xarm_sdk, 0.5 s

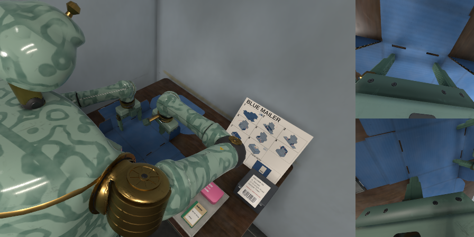R 493 -35 817, 13 19 -97, 25 94 22, 0. L 511 162 735, -1 -5 -100, 96 -28 0, 99. Base. Camera -45 -363 1532, 64 31 -71, 50 -86 8
right.set_servo_cartesian([492.8, -35.4, 816.9, 167.5, 4.1, 164.3])
right.set_gripper_position(0)
left.set_servo_cartesian([511.0, 162.1, 735.1, 180.0, 2.8, 74.0])
left.set_gripper_position(766)
base.move(0.0, 0.0, 0.0)

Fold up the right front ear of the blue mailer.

right.set_servo_cartesian([347.2, -80.0, 786.6, 177.2, 1.3, 164.3])
right.set_gripper_position(1)
left.set_servo_cartesian([509.0, 164.8, 722.7, 180.3, 2.9, 74.2])
left.set_gripper_position(772)
base.move(0.0, -0.1, 0.0)
